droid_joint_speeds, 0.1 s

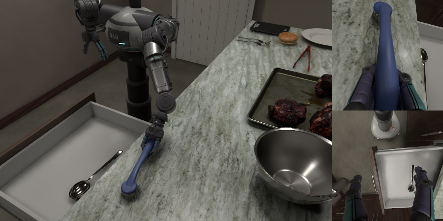R joints 148 0 52 97 -27 -65 -30, 276 11 173, 0 0 -100, 0 100 0, 83, tips 0 -50 96, 8 49 97, -8 49 97. L joints 107 13 -32 67 109 -36 -9, 500 379 19, 73 0 -68, 9 -99 9, 0, tips 0 -6 92, 8 1 95, -8 8 92. Torso joints 360. Camera 990 727 632, -70 -40 -60, -50 87 0

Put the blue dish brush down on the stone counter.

[0.00, 0.00, 0.00, 0.00, 0.00, 0.00, 0.00, 0.00, 0.000, 0.000, 0.000, 0.000, 0.000, 0.000, 0.000, 0.000, 0.000, 0.00, 0.00, 0.00, 0.00, 0.00, 0.00, 0.00, 0.89, 0.000, 0.073, 0.000, 0.000, -0.062, -0.001, 0.000, -0.044, -0.001, 0.000]
